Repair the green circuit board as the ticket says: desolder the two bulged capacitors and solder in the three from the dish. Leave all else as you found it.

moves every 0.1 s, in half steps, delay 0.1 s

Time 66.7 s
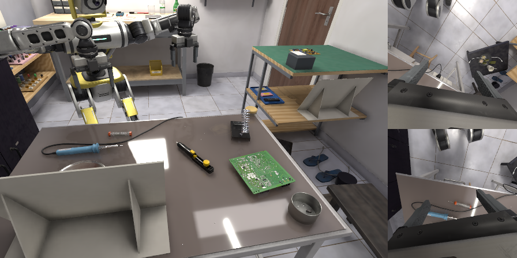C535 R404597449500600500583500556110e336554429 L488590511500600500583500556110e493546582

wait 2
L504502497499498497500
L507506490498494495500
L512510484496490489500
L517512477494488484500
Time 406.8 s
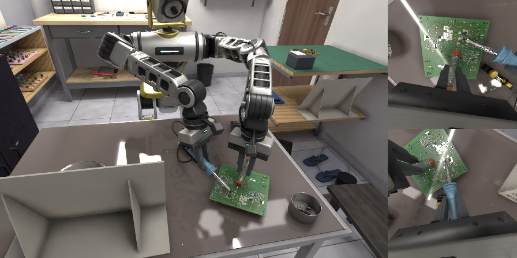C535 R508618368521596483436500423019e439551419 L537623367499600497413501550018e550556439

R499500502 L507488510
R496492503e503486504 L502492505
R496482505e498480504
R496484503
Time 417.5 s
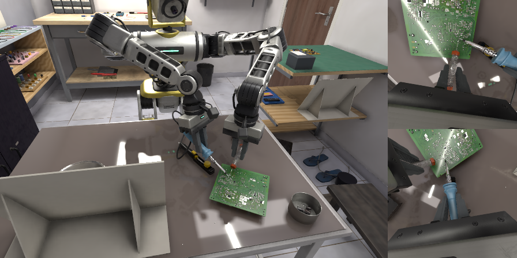C535 R506618386520596483436500423019e433540421 L536624384499600497413501549018e565548449

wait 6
L504498506
L504494511
L506488511
R500500500 L505488509
R496492503 L503492504
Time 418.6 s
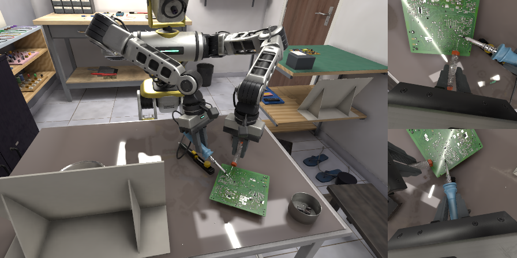C535 R506618386520596483436500423019e433540421 L536622386499600498413500549018e567547450

R496482505
R497484501
hold
hold
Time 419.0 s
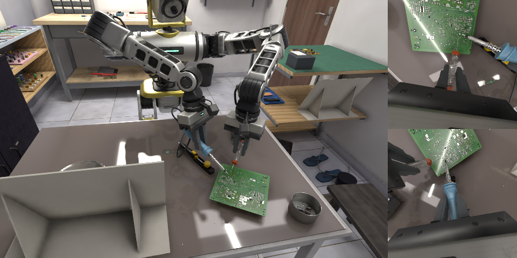C535 R506616387519597484436500423019e432538421 L537621387499600498413500549018e567547451

R526498492499500497500 L530500492
R549496485 L559500483
R559498483 L571500480502500501500
R556498484498500499500 L564498481
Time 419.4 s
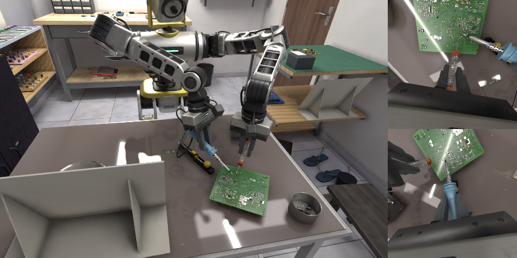C535 R511615385520597484436500423019e437541421 L543621385499600498413500549018e569548451

R542502486 L538500489
R527508490499500497500
R514514493
R507514494
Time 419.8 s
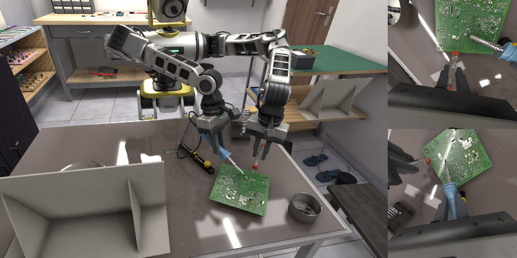C535 R520616382521596483436500423019e446547423 L552621382499600498413500549018e570550451

R504510497
hold
hold
hold
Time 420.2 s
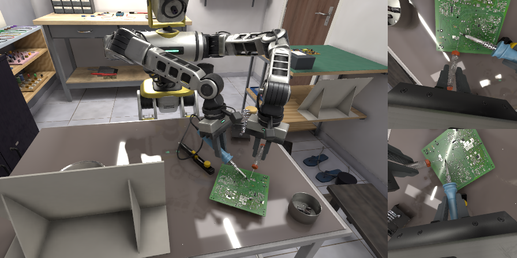C535 R521618381521596483436501423019e447549423 L552621382499600498413500549018e570550451

hold
hold
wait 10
L499506497
L497514492
